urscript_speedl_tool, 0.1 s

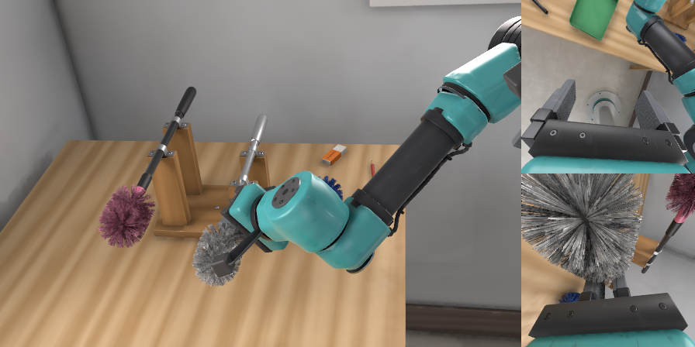R -105 650 775, -59 56 59, -62 -78 11, 14. L 259 431 559, -44 90 9, 6 -7 100, 94. Camera 1575, -6 59 81, 100 10 0

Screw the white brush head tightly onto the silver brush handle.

speedl(in_tool([-0.002, -0.023, 0.002, -1.11, 0.03, 0.59]), a=5) # right
rq_move(255) # right
speedl(in_tool([0.000, -0.001, 0.000, 0.00, 0.00, 0.00]), a=5) # left
rq_move(0) # left
